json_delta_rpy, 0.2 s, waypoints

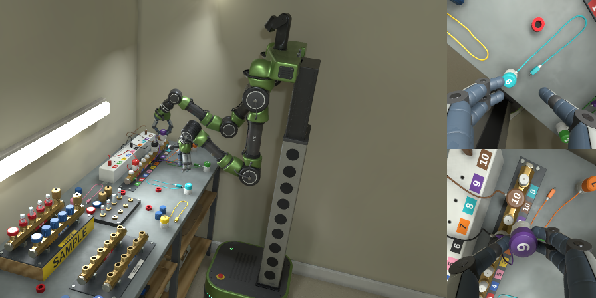R 631 -107 164, 0 -18 -98, -89 -46 8, 27, tips 0 -22 144, 12 22 146, -12 23 146. L 401 203 143, 0 0 -100, 64 -77 0, 49, tips 0 34 145, 12 -32 146, -12 -33 146. Base. Camera -162 2007 1119, 18 -89 -41, -96 -24 10

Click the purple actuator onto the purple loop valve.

{"right": {"position": {"x": 28.7, "y": -3.9, "z": -38.3}, "rotation": {"roll": 7.8, "pitch": 2.8, "yaw": -2.1}, "grip": 0.10, "thumb": {"thumb_x": 0.0, "thumb_y": 33.6, "thumb_z": -16.4}, "index": {"index_x": 0.0, "index_y": -34.4, "index_z": -17.7}, "middle": {"middle_x": 0.0, "middle_y": -32.4, "middle_z": -15.0}}, "left": {"position": {"x": 0.0, "y": 0.2, "z": 0.0}, "thumb": {"thumb_x": 0.0, "thumb_y": 0.3, "thumb_z": 0.0}, "index": {"index_x": 0.0, "index_y": -0.3, "index_z": 0.0}, "middle": {"middle_x": 0.0, "middle_y": -0.3, "middle_z": 0.0}}, "base": {"forward": 0.1, "left": -0.1, "turn_left": 0.0}}
